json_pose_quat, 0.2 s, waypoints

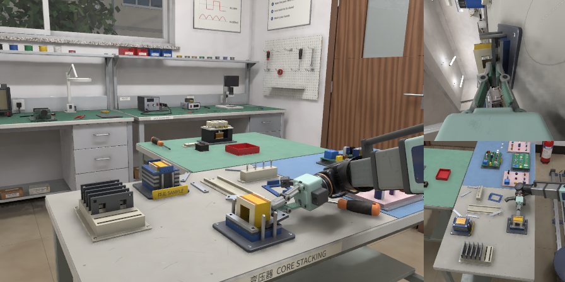R 581 -11 45, 1 98 -19, 0 -19 -98, 5. Base. Camera 25 510 343, 83 -52 -19, -53 -85 2
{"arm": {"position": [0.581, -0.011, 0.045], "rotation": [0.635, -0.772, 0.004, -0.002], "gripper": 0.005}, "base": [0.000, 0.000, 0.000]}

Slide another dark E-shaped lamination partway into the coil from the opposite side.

{"arm": {"position": [0.581, -0.009, 0.045], "rotation": [0.634, -0.773, 0.003, -0.006], "gripper": 0.034}}
